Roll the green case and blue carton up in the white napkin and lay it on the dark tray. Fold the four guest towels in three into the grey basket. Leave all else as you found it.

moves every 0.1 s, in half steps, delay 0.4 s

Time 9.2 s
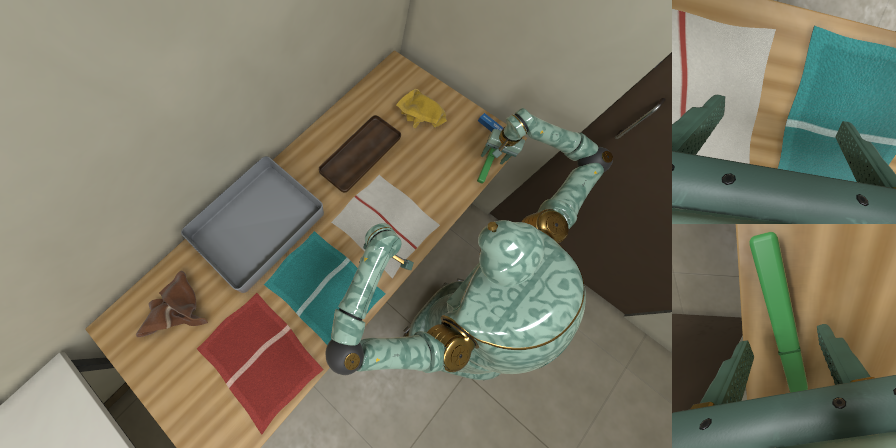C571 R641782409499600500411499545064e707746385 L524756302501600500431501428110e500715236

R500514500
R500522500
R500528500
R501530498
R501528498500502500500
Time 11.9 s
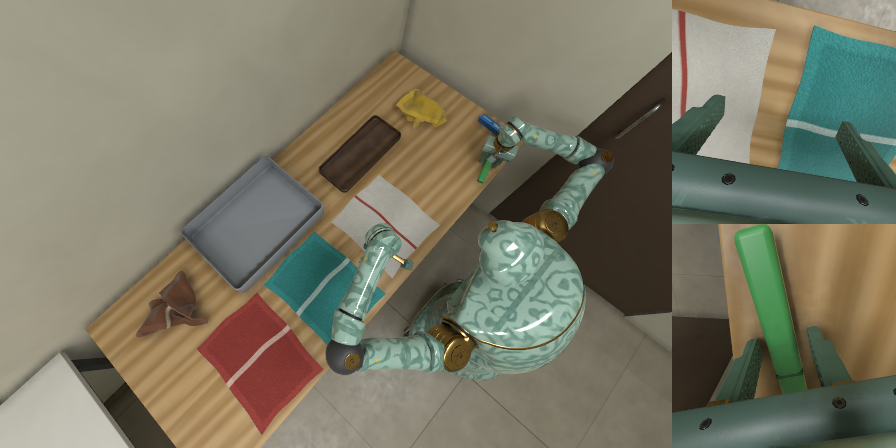C571 R641792409499600500411500546046e708747384 L524756302501600500431501428110e500715236

R502500501500500500497
R501498498
R501498498500500500497
hold
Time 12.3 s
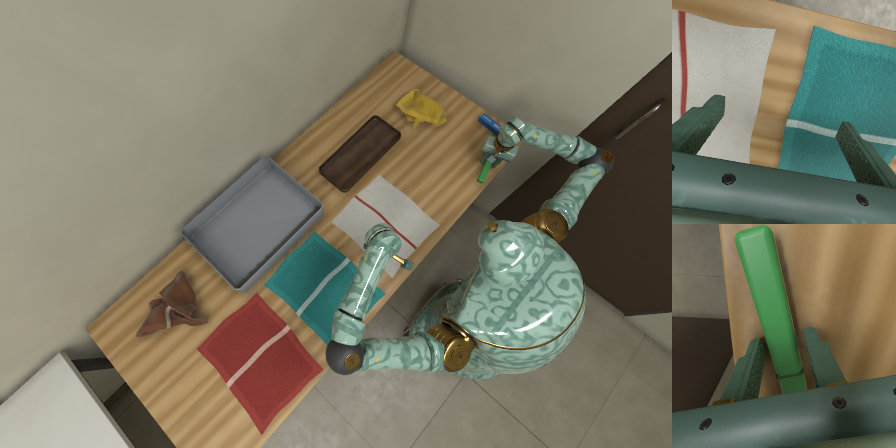C571 R641792409500600500411500546040e708747384 L524756302501600500431501428110e500715236

R500500500500500500497
hold
R501498498500500500497
hold
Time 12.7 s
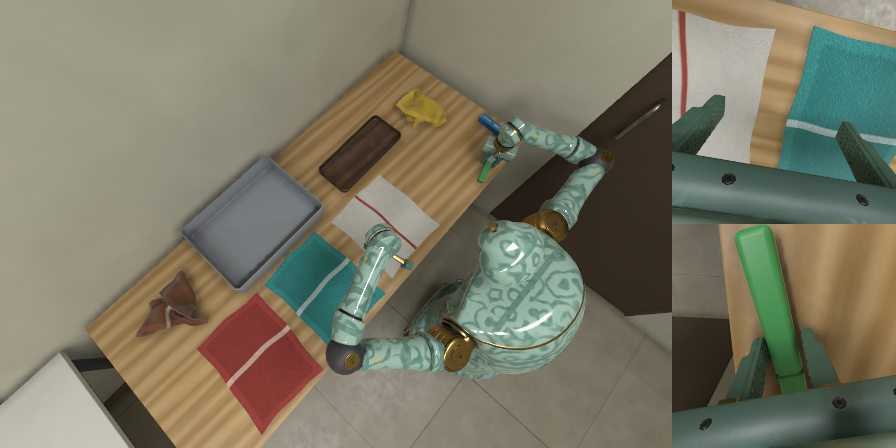C571 R641792409500600500411500545034e708747384 L524756302501600500431501428110e500715236

R502498501502500501497
hold
R500500500500500500497
R501500498
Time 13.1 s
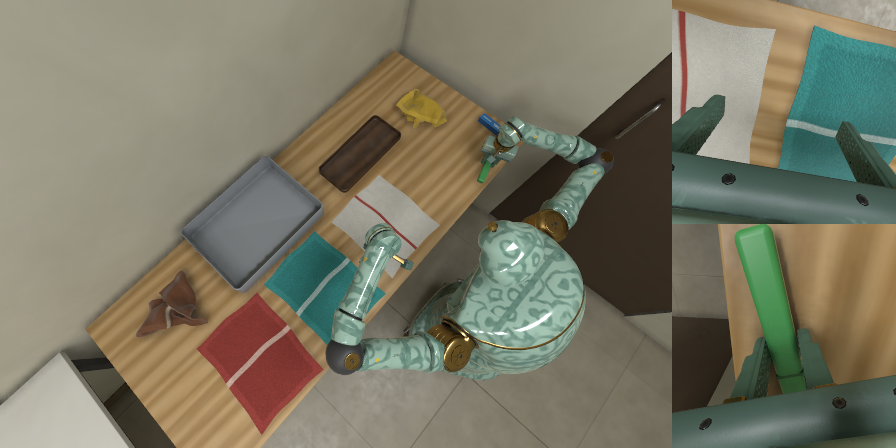C571 R641792409500600500411500545028e708747384 L524756302501600500431501428110e500715236

hold
hold
hold
hold
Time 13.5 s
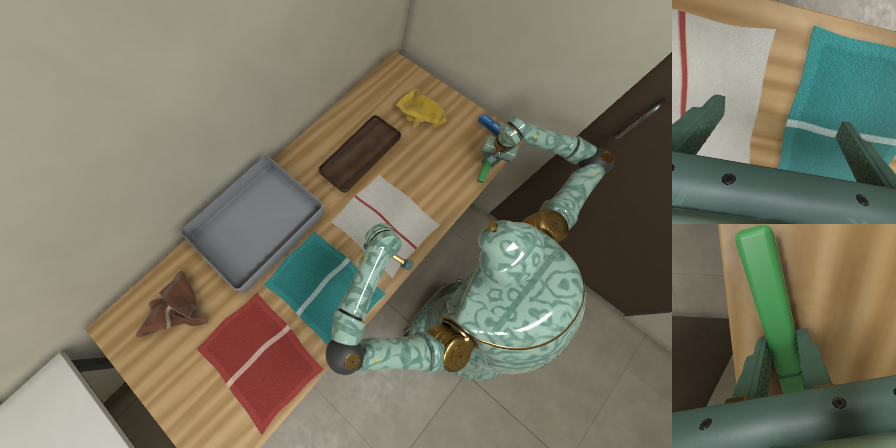C571 R641792409499600500411499546026e708747384 L524756302501600501431501428110e500715236

R500486500500502500500
R499472504500504500500
R498458506500508500500
R498454506500510500500
R498466508500512500500
R499486510500514500500
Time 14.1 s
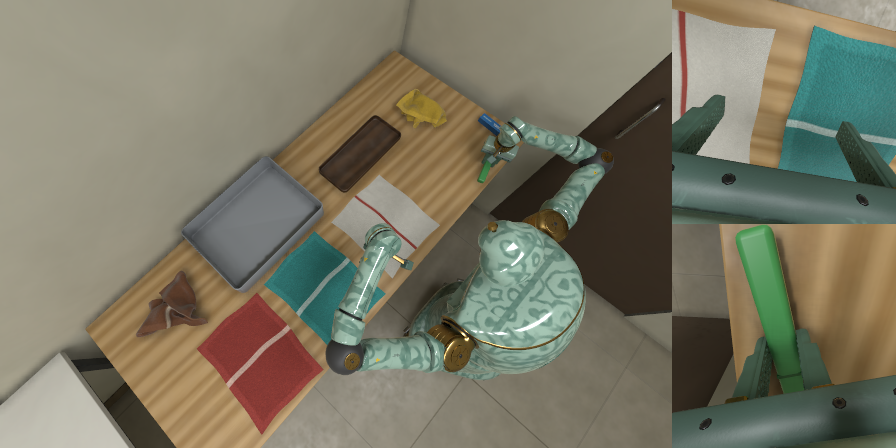C571 R641791409500600500411500546025e708747384 L524756302501600500431501428110e500715236

R499496510500514500500
R501498509500514500500
R499498508500516500500
R499500508500516500500
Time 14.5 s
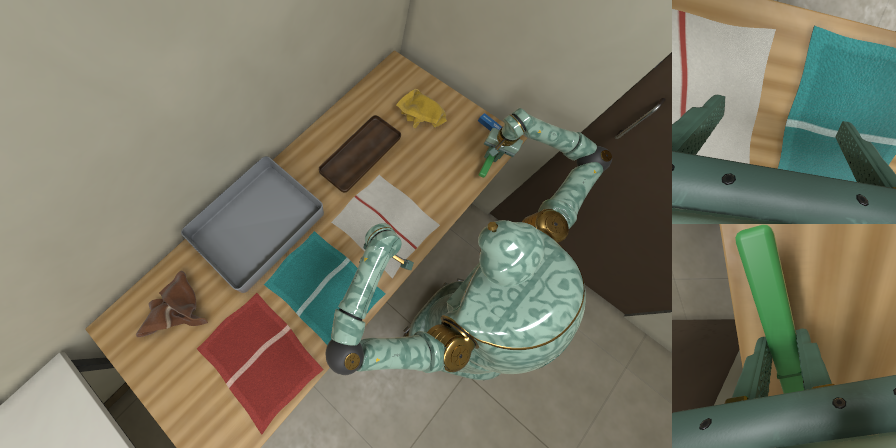C571 R641783411500600500415500552025e706746386 L524756302501600501431501428110e500715236

R501500511500516500500
R501498511502518501500
R501498509502518501500
R501498509500518500500
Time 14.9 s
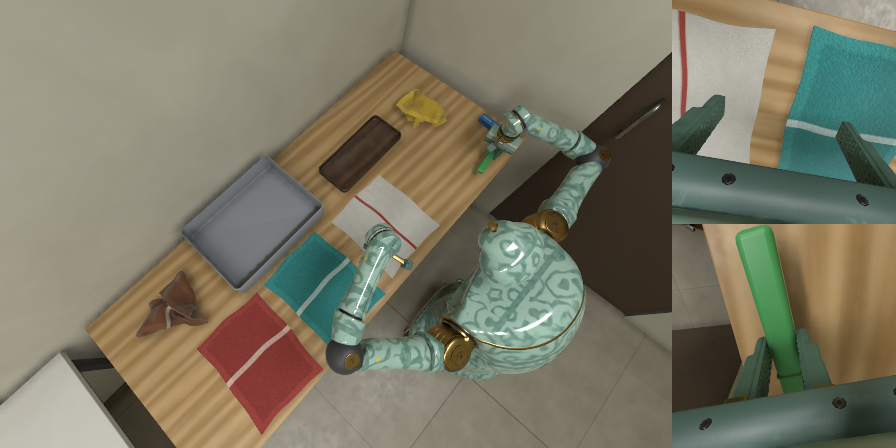C571 R640782413499600500421500561025e706746387 L524756302501600500431501428110e500715236

R501498511500518500500
R500498513500520500500
R501498511500520500500
R501498511500522500500
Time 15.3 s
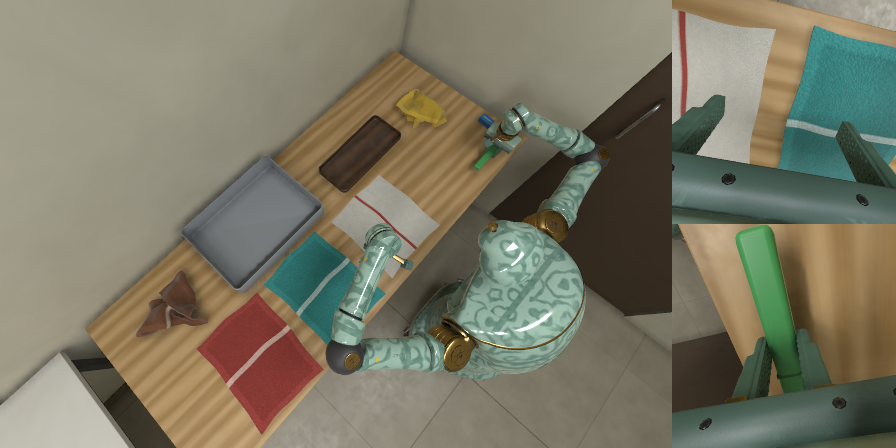C571 R640782415499600500429499571025e705746387 L524756302501600500431501428110e500715236

R503498511502522501500
R503498511502522501500
R502498513500524500500
R502500513500524500500
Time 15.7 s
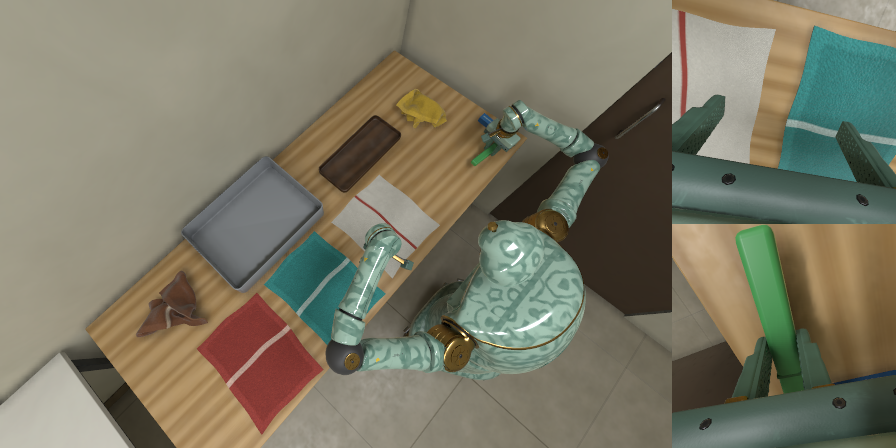C571 R640782418499600500440500580025e704746388 L524756302501600500431501428110e500715236

R502500513500524500500
R502498513500526500500
R502498513500526500500
R502498513502526501500
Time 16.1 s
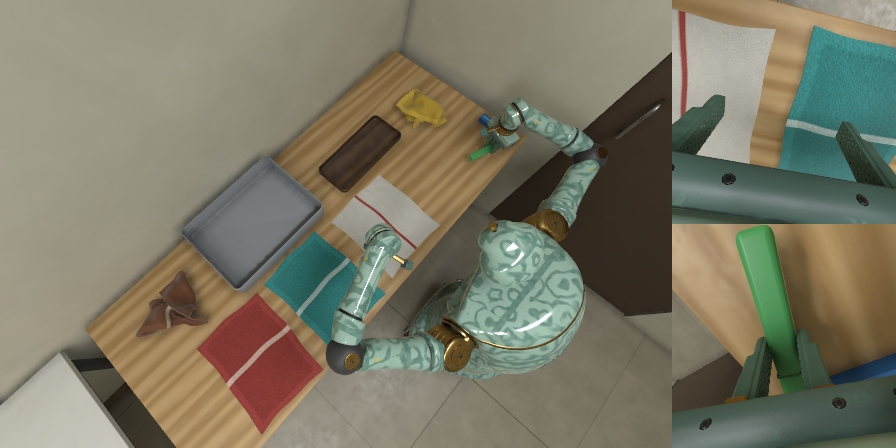C571 R641782420499600500454500589025e703746388 L524756302501600501431501428110e500715236

R504498514502528501500
R504498514500528500500
R504500514500528500500
R504500514500530500500
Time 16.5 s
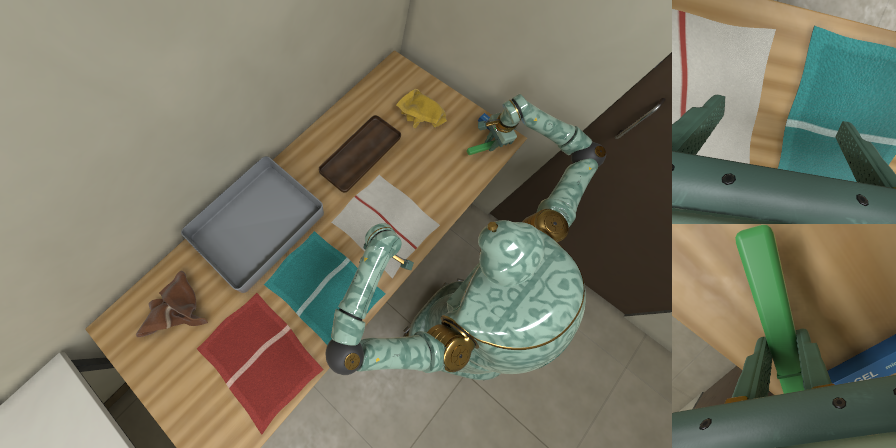C571 R641782423499600500472500596025e702746389 L524756302501600500431501428110e500715236

R504498514500530500500
R503498516500530500500
R503498516503532499500
R505498516503534499500
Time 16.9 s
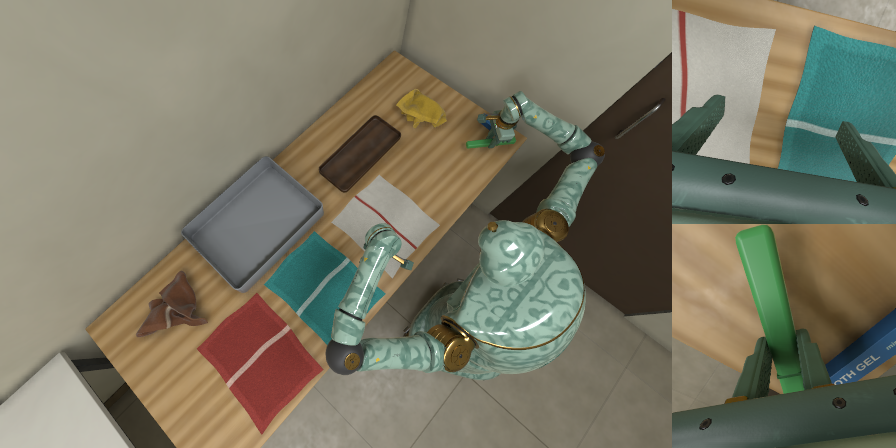C571 R642782427499600500492500600025e702746390 L524756302501600500431501428110e500715236

R505498516500534500500
R505498516500534500500
R505500516502534501500
R505500516502536501500e497494503
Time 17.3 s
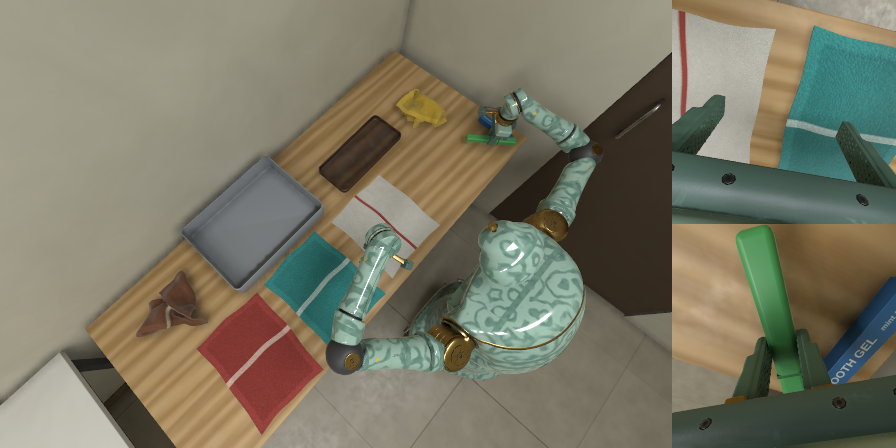C571 R642782430500600500515500599025e700746391 L524756302501600500431501428110e500715236

R505498516500536500500e494494504
R505498518500536500500e496496505
R506500519500538500500e494498504
R506498519502538501500
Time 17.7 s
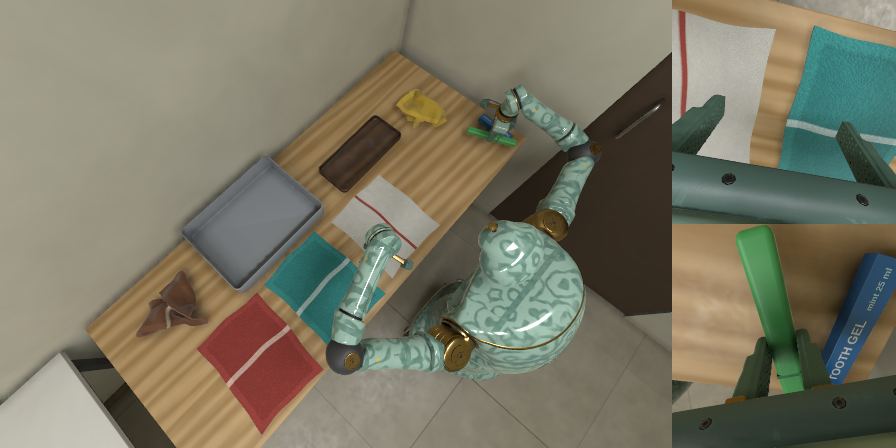C571 R643782434500600500539500592025e699746391 L524756302501600500431501428110e500715236

R506496515502530501500
R503498509500520500500
R501500504500512500500
hold
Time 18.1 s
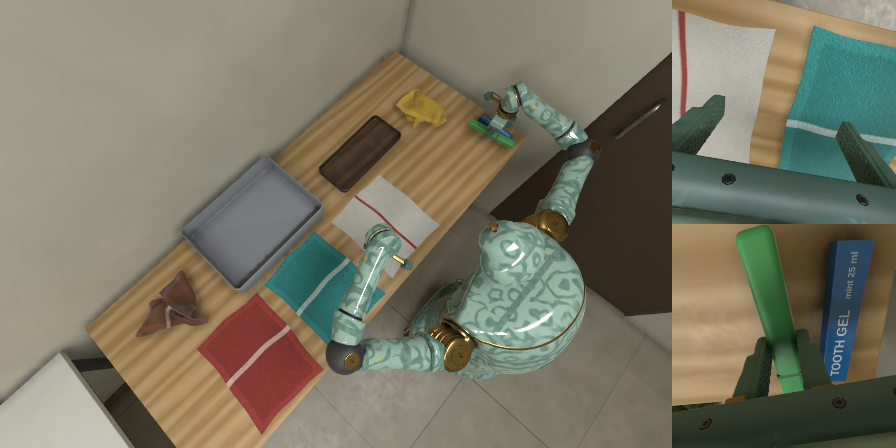C571 R644782438500600500562501578025e698745392 L523756302501600500431501428110e500715236

hold
hold
hold
R503498499
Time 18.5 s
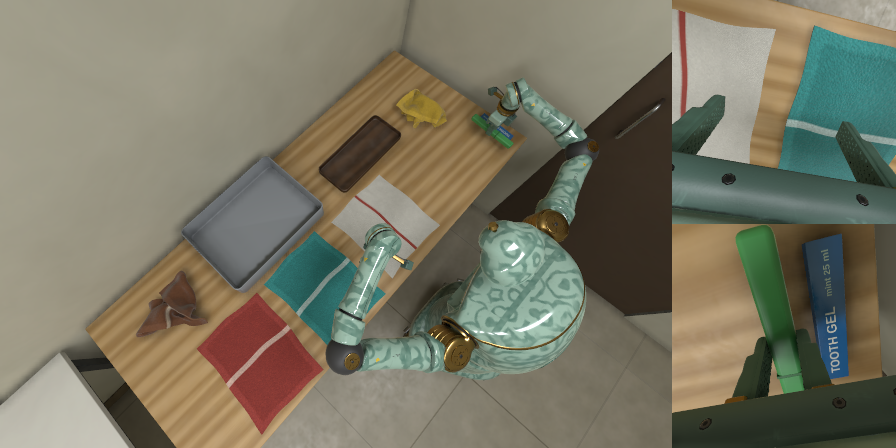C571 R645782440499600500575501566025e697745393 L524756302501600500431501428110e500715236

hold
R503498499
hold
hold
R500506500
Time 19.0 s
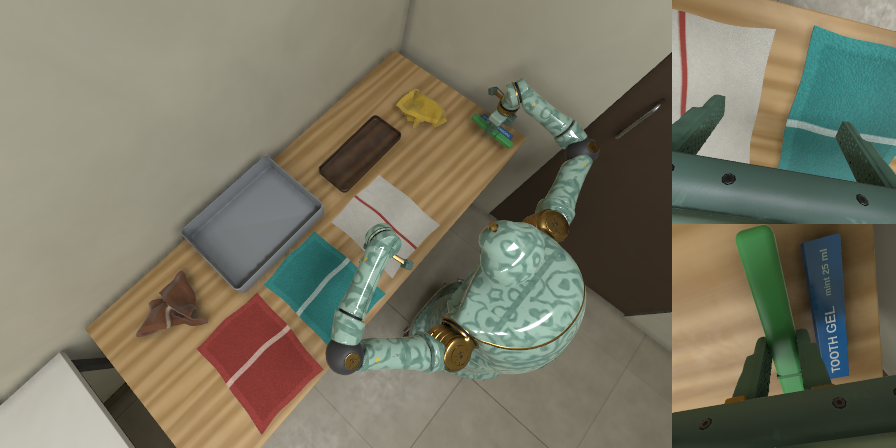C571 R645782440499600500575500566025e697745392 L524756302501600500431501428110e500715236

R500512500
R502520501
R501524503
R501528503
R499526502
R500520500
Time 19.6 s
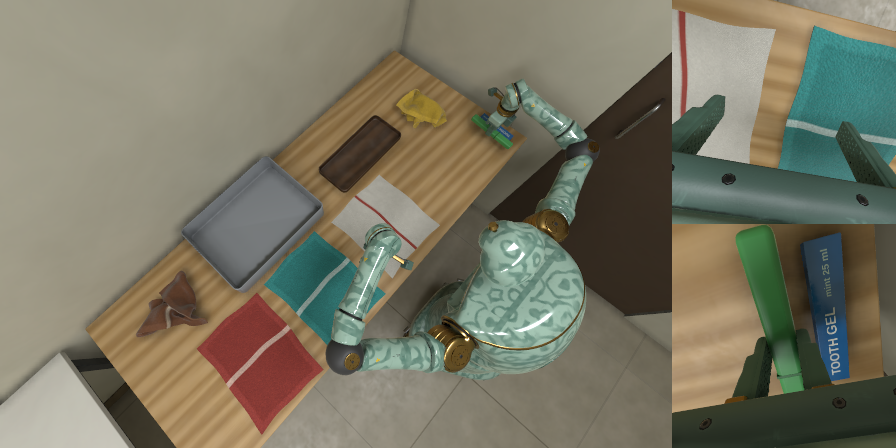C571 R645784440499600500575500566025e698745392 L524756302501600500431501428110e500715236

R500514500
hold
hold
R503500499
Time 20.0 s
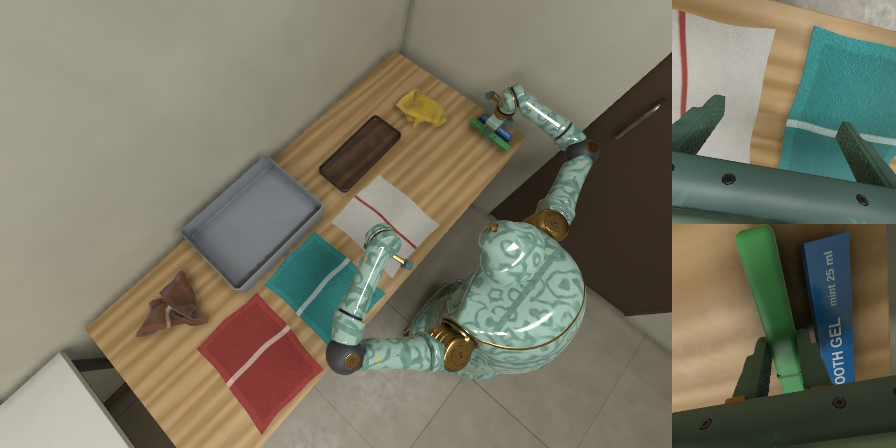C571 R645790441499600500575500566025e698746392 L524756302501600500431501428110e500715236

hold
R503500499500500500509
R500500500
hold
hold
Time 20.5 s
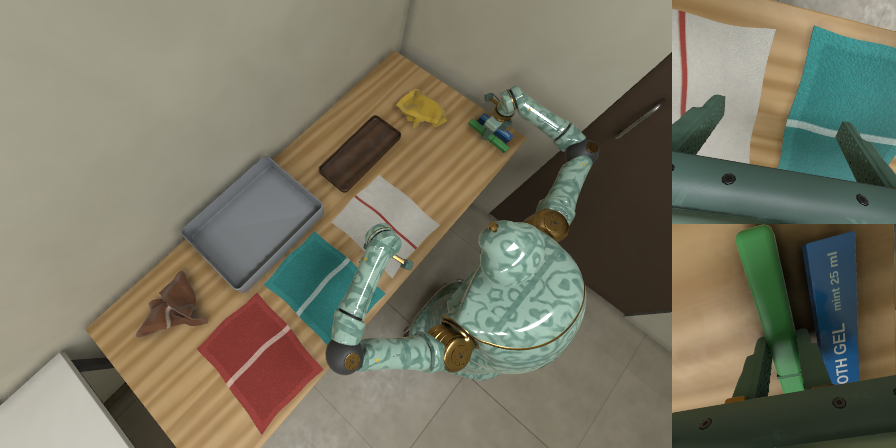C571 R645791441499600500575500566025e698746392 L524756302501600501431501428110e500715236

hold
R501486498
R501472498
R500464500
R502466501500500500514
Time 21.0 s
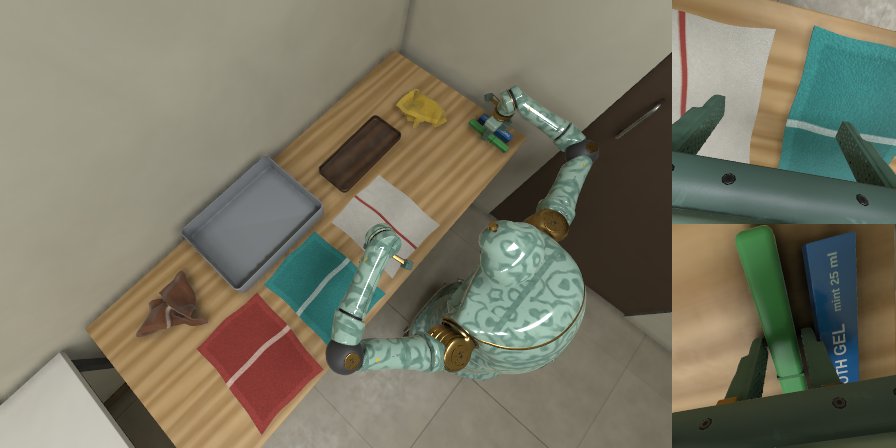C571 R645792441499600500575500566034e698746392 L524756302501600500431501428110e500715236

R505476504
R510484508500500500540
R515490511500500500531
R518494514500500500520
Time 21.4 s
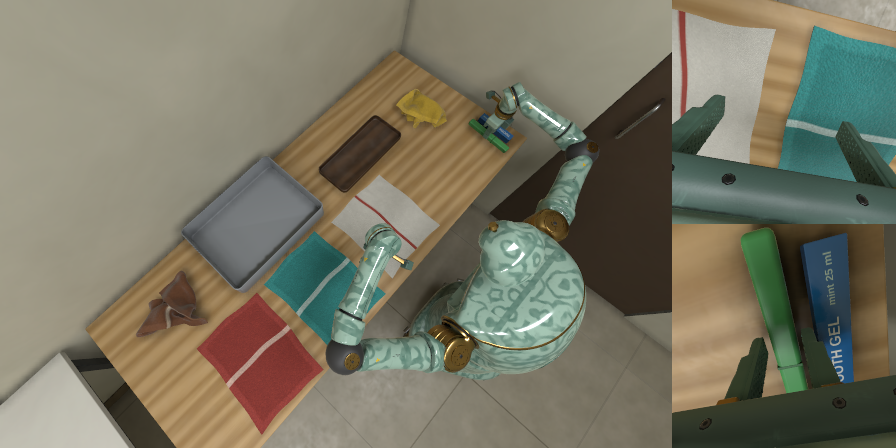C571 R645787441499600500575500566034e698746392 L524756302501600500431501428110e500715236

R517496514
R513498511
hold
hold
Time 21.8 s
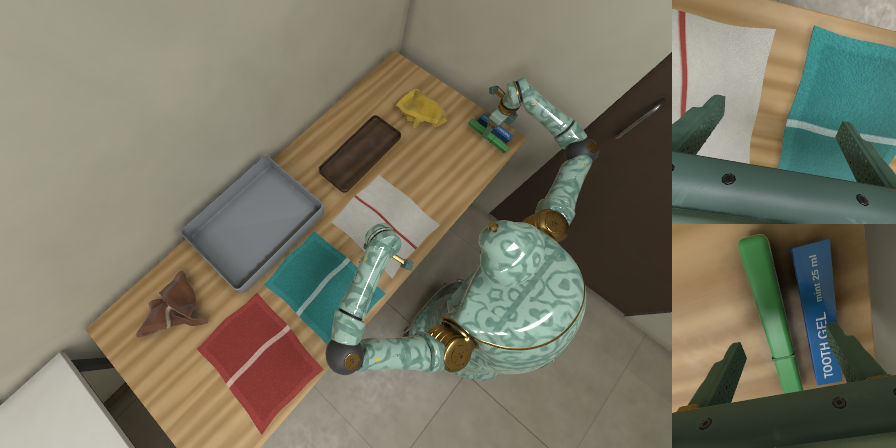C571 R647783442499600500575501566079e697745393 L524756302501600500431501428110e500715236

hold
R502506501
R502512501500500500497
R501520498
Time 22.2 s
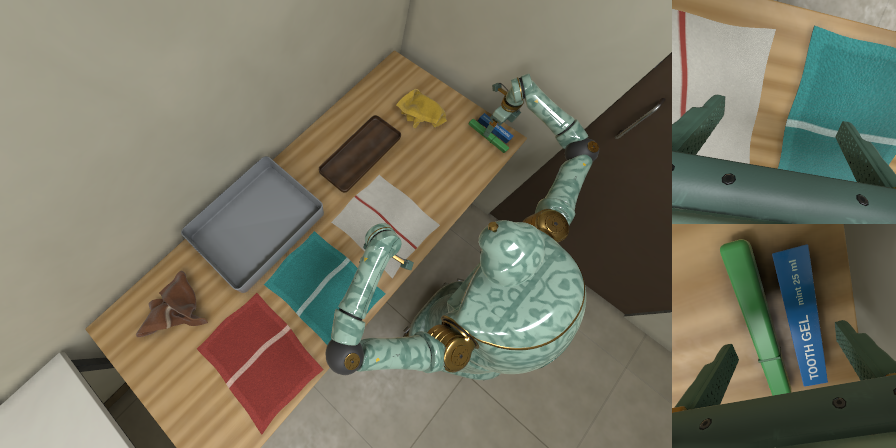C571 R649783445499600500575501566096e697745393 L524756302501600500431501428110e500715236

R501524498
R501526498
R501526498
R503522499
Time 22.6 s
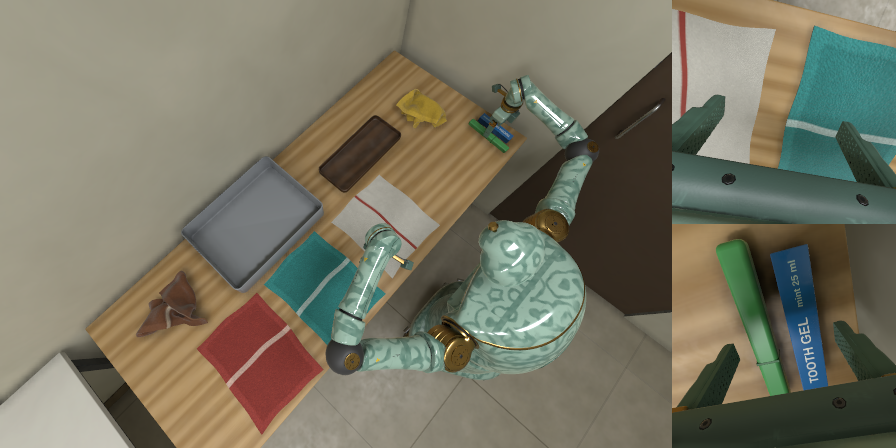C571 R650785445499600500575501566093e697745392 L524756302501600500431501428110e500715236

R502514501
R502506501
hold
hold
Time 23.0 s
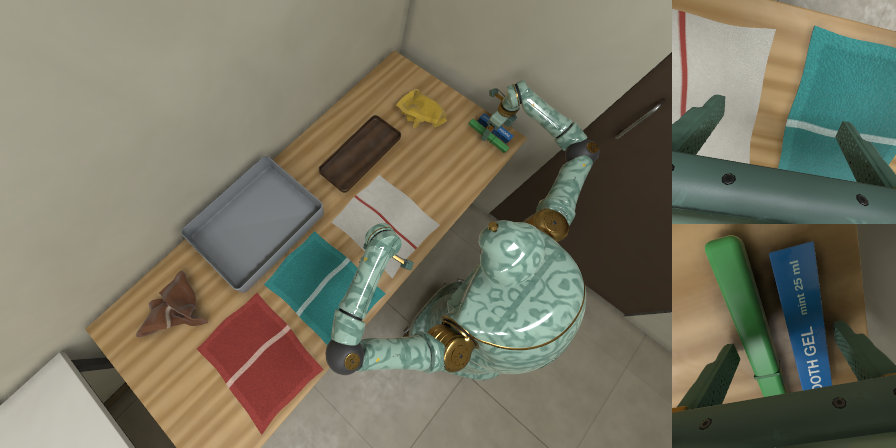C571 R650791445499600500575501566093e698746392 L524756302501600500431501428110e500715236

hold
R501498498500500500497
R501498498500500500496
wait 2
R500500500
R500500500500500500497
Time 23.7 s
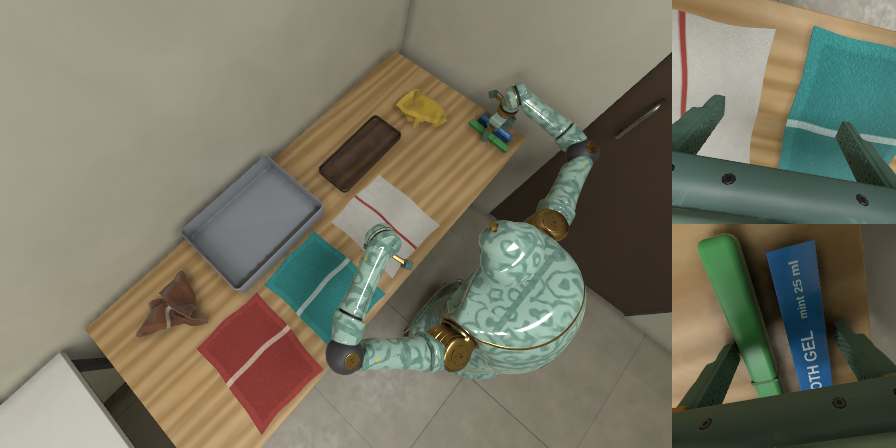C571 R650792445499600500575501566093e699747392 L524756302501600500431501428110e500715236

hold
R501498498500500500497
hold
R500498500500500500497
hold
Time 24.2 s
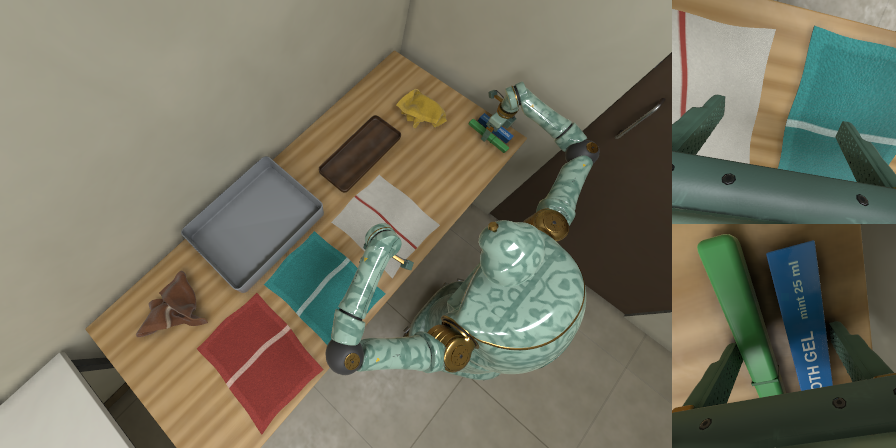C571 R650792445499600500575501566086e699747392 L524756302501600500431501428110e500715236

R501498498500500500497
hold
R503498499500500500497
R502500501
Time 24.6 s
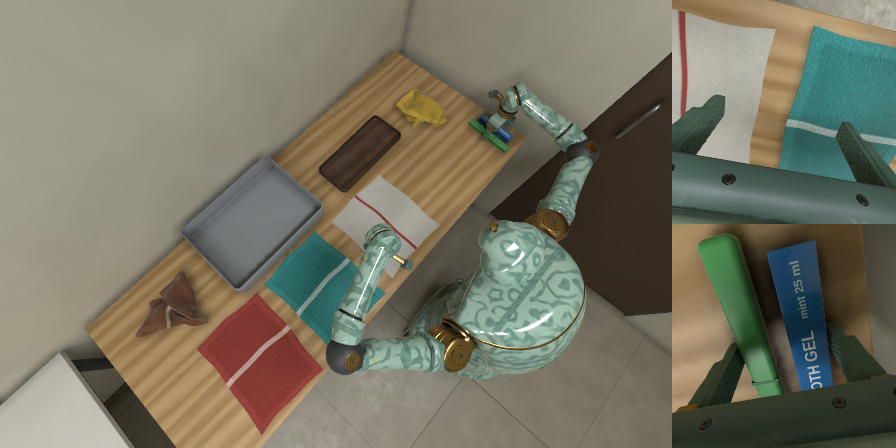C571 R650792445499600500575501566080e698747392 L524756302501600500431501428110e500715236

R500500500500500500497
hold
R501498498502500501497
hold
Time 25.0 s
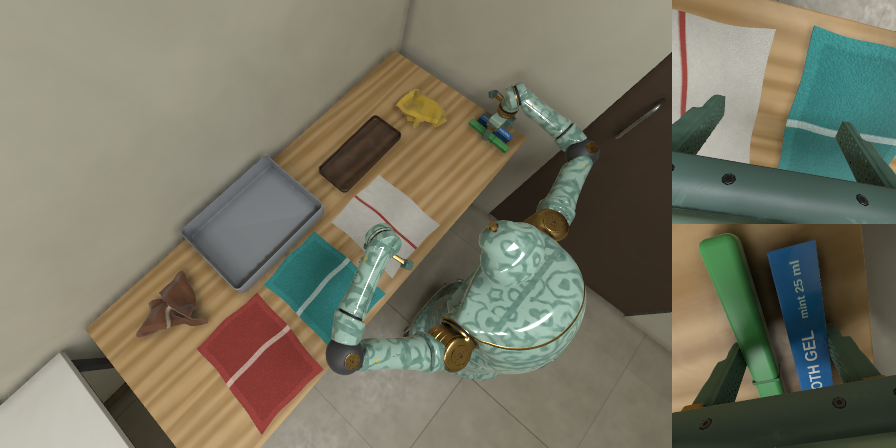C571 R650792445499600500575501566074e698747392 L524756302501600500431501428110e500715236

R503498499500500500497
R500500500
R500500500500500500497
hold
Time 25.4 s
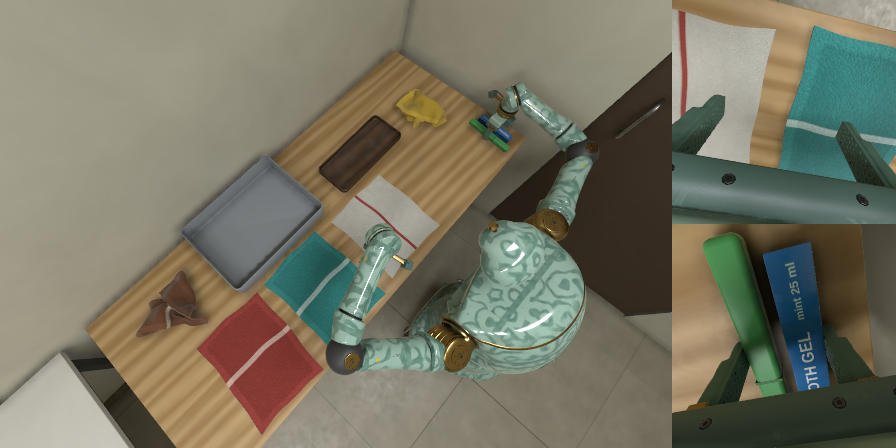C571 R650792445499600500575501566068e699747392 L524756302501600500431501428110e500715236

R501498498500500500497
hold
R500498500500500500497
hold
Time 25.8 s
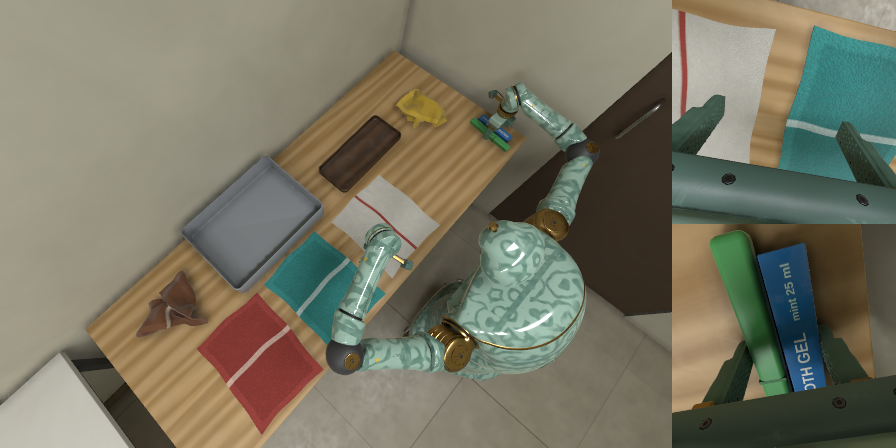C571 R650792445499600500575501566062e699747392 L524756302501600500431501428110e500715236

R501498498500500500497
R501498498
hold
hold
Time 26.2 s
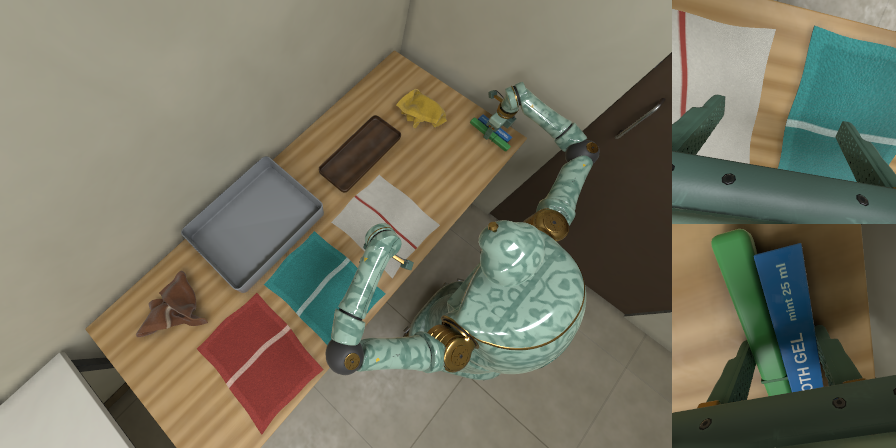C571 R650792445499600500575501566056e699747392 L524756302501600500431501428110e500715236

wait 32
R501486498
R497474497500498500500
R492462493500496500500
R487460489500492500500
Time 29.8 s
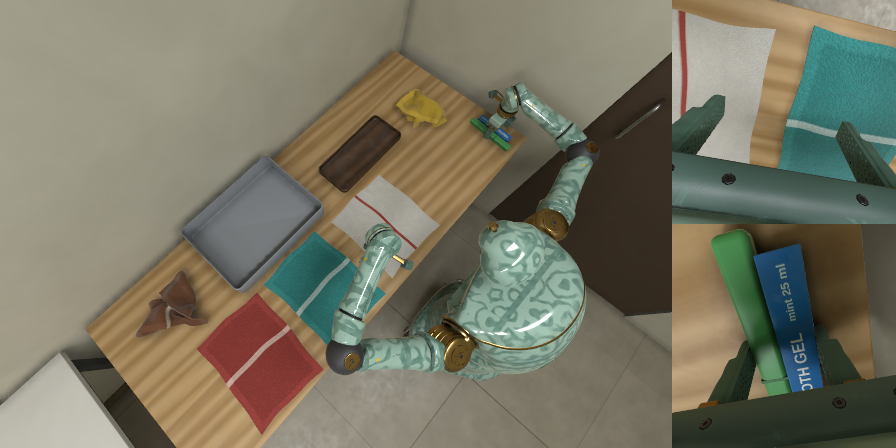C571 R650792445499600500575501566055e699747392 L524756302501600500431501428110e500715236

R480468483500490500500
R474480477500488500500
R466488468500482500500
R457490458500478500500
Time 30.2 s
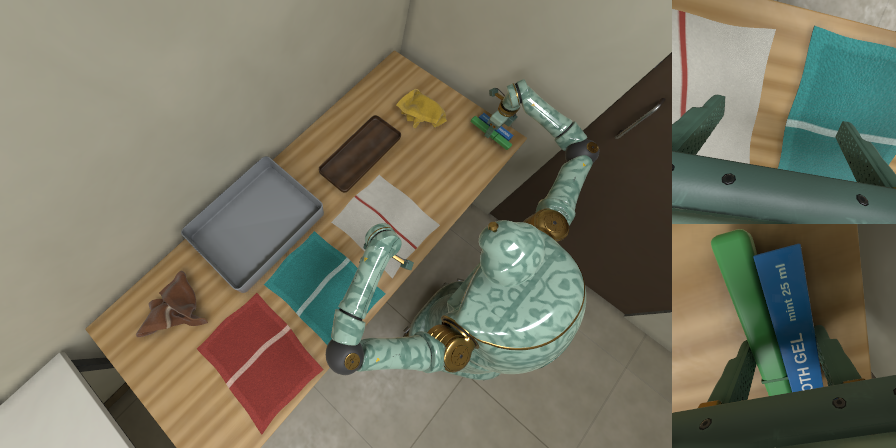C571 R649788444499600500574501567055e698746392 L524756302501600500431501428110e500715236

R447490449500474500500
R439490442500470500500
R433490434500466500500e481488513
R430492431499466502500e472488514
